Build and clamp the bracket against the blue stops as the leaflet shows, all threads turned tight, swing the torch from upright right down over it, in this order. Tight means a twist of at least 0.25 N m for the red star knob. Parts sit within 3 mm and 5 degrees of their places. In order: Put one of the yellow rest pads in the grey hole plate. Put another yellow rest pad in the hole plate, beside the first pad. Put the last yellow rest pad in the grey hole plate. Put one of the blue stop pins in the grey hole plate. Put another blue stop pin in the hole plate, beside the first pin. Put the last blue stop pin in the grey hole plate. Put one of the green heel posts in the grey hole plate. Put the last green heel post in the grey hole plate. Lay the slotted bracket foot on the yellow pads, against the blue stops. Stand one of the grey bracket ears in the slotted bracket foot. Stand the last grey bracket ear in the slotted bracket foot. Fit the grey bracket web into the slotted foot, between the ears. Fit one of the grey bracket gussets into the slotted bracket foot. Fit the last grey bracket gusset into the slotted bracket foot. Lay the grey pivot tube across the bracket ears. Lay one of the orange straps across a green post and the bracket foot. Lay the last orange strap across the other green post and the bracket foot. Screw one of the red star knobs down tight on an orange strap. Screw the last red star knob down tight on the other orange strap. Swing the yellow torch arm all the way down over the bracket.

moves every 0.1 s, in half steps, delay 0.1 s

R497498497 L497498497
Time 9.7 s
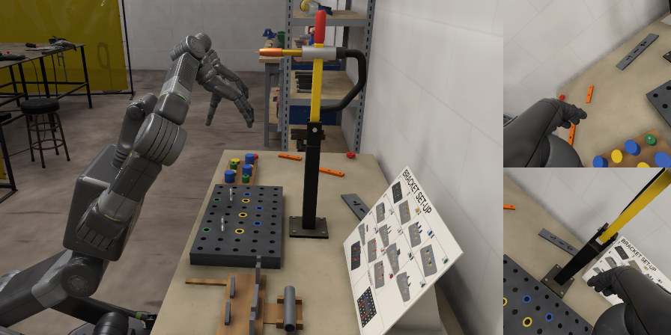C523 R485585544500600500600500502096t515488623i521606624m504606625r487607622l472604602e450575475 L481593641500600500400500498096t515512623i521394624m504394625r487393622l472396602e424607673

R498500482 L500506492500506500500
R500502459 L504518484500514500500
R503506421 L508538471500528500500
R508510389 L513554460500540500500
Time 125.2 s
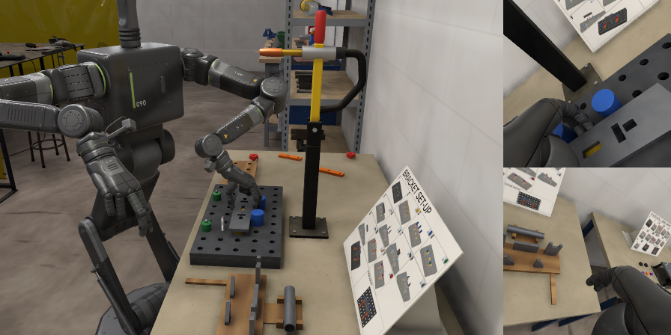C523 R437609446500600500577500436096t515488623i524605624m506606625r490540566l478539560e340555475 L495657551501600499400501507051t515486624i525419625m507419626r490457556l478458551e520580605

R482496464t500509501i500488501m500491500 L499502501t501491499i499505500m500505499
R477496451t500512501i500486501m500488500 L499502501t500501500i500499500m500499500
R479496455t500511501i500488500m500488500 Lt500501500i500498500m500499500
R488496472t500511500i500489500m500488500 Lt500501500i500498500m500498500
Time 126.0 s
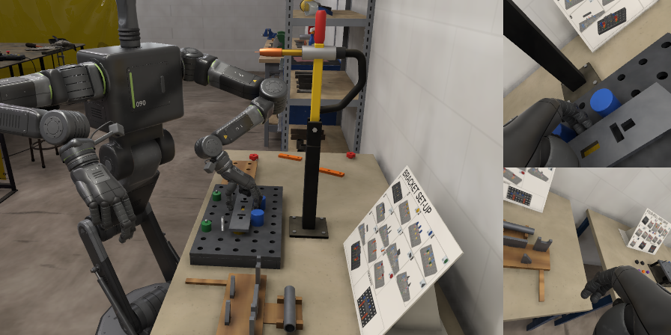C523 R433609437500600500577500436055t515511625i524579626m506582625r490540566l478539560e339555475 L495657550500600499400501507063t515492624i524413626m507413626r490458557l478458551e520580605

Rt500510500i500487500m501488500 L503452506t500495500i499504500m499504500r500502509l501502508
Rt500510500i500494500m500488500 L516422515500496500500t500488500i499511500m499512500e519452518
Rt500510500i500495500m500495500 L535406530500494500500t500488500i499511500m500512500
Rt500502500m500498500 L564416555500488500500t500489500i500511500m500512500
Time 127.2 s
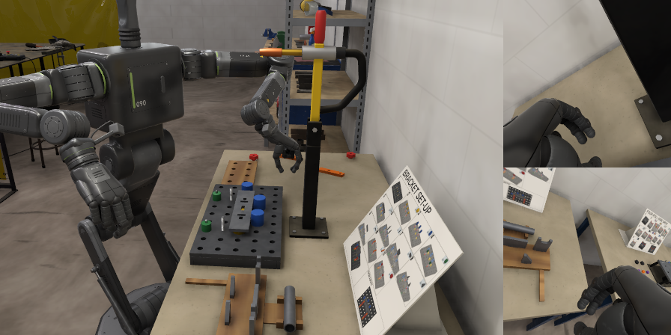C523 R433609437500600500577500436018t515531623i523564625m506564625r490540566l478539560e339556475 L534636581501600500402501482027t516472623i523430625m506431625r490460565l479461559e528562647

L634490544500480500500t500505501
L638490534501478499500
L639492524501478499500i500499500
L640490514500480497500t500501500e506496473
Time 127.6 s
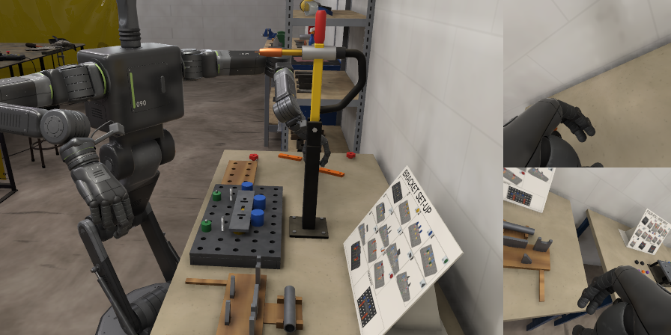C523 R433609437500600500577500436021t515529625i524564625m506564625r490540566l478539560e339556475 L560635589501600501405501469035t515478624i524428626m506428625r490460566l479461560e526561656

L639492510500482497500e509498459
L633496510500482497500e508500450
R499498501 L618504509501484499500
L582520506499488499500
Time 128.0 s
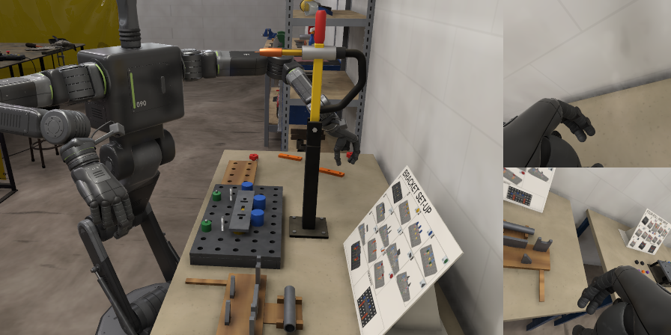C523 R433609437500600500577500436021t515529625i524564625m506564625r490540566l478539560e339556475 L588634592501600501410501456036t515479624i524428626m506428625r490460566l479461560e528561646

L544534503
L514530500
hold
hold
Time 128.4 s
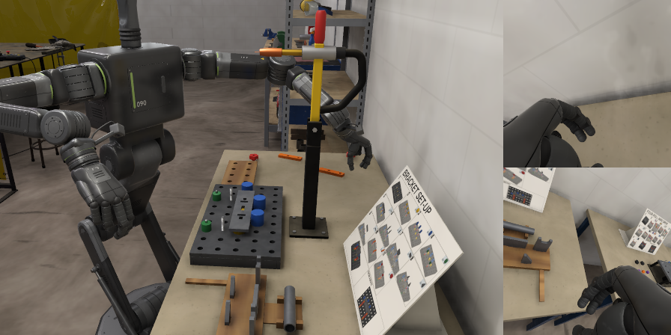C523 R433609437500600500577500436021t515529625i524564625m506564625r490540566l478539560e339556475 L594639593501600501411501454036t515479624i524428626m506428625r490460566l479461560e528564642

L496498502501498499500
hold
L499500501
hold
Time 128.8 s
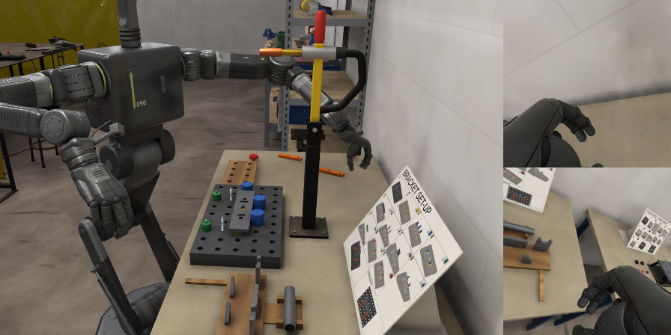C523 R433609437500600500577500436021t515529625i524564625m506564625r490540566l478539560e339556475 L594639592502600501412502453036t515479624i524428626m506428625r490460566l479461560e528564642

hold
B500500503
B498499512
B496498526
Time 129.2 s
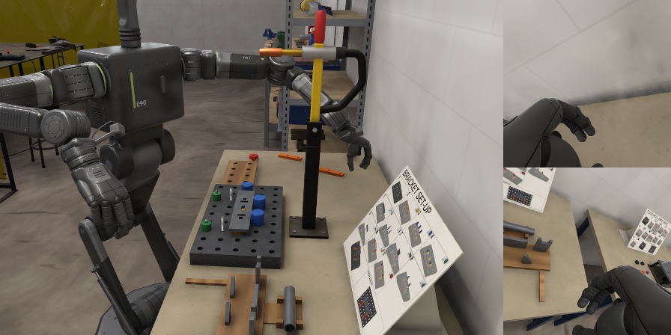C523 R434609437500600500577500437021t515529625i524564625m506564625r490540566l478539560e339556475 L594639593502600502412502453036t515479624i524428626m506428625r490460566l479461560e528564642

B494497540
L497496503 B492497553
B490496562
B489496571
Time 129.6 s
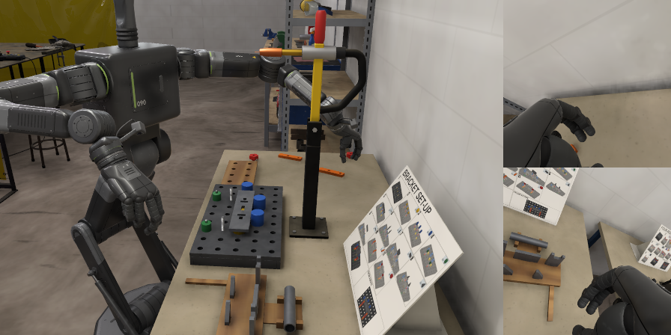C523 R453609443500600500586500448021t515529625i524564625m506564625r490540566l478539560e354556467 L589639621501600502420502441036t515479624i524428626m506428625r490460566l479461560e516564660

B489495577
B489494580
B488494580
B488495579
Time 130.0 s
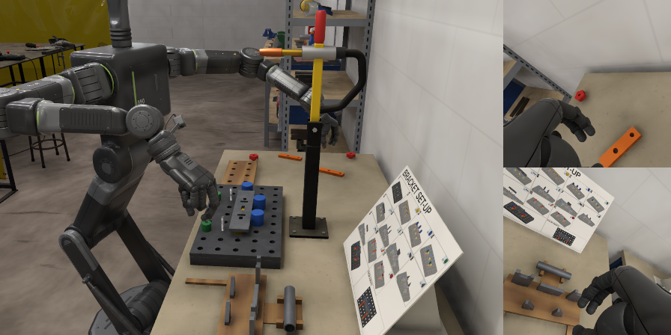C523 R477609456500600500594500466021t515529625i524564625m506564625r490540566l478539560e372556461 L576639656501600502432502426036t515479624i524428626m506428625r490460566l479461560e500564678

B489495574
B490495566
B491496557
B493498545
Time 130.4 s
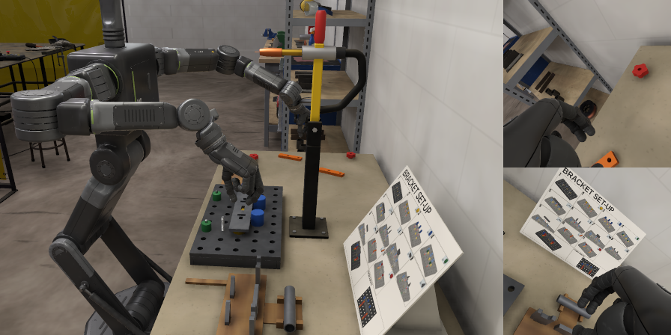C523 R498609473500600500599500486021t515529625i524565625m506564625r490540566l478539560e395556457 L555639690501600502449502414036t515479624i524428626m506428625r490460566l479461560e476564696

B496498531
B498499518
hold
hold
